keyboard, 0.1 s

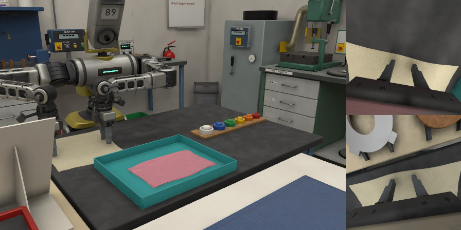R -438 457 1030, -1 100 0, -55 -1 83, 44. L -266 457 1144, 0 100 0, 56 0 -83, 44. Base. Camera 473, 0 30 95, 100 0 0

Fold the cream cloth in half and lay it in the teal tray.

R> f1 L> f2
